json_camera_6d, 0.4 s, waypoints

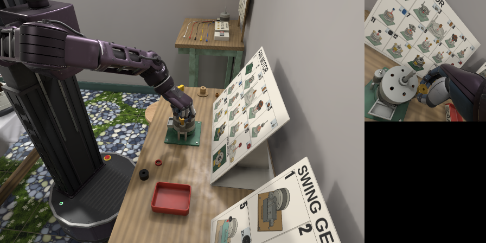R 0 -13 761, 0 78 63, 95 20 -25, 17, tips 12 25 104, 20 54 105, 5 55 104, -8 34 54, -18 33 49. Base. Camera 578, 0 -78 -63
{"arm": {"position": [0.000, -0.013, 0.761], "rotation": [0.320, -0.596, 0.736, 0.947, 0.202, -0.249], "gripper": 0.017, "thumb": [0.012, 0.025, 0.104], "index": [0.020, 0.054, 0.105], "middle": [0.005, 0.055, 0.104], "ring": [-0.008, 0.034, 0.054], "little": [-0.018, 0.033, 0.049]}, "base": [0.000, 0.000, 0.000]}

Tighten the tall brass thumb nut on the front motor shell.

{"arm": {"position": [0.000, -0.013, 0.759], "rotation": [0.595, -0.503, 0.627, 0.804, 0.372, -0.464], "gripper": 0.000, "thumb": [0.016, 0.051, 0.093], "index": [0.017, 0.038, 0.100], "middle": [0.005, 0.042, 0.099], "ring": [-0.009, 0.034, 0.051], "little": [-0.017, 0.033, 0.046]}, "base": [0.000, 0.000, -0.001]}
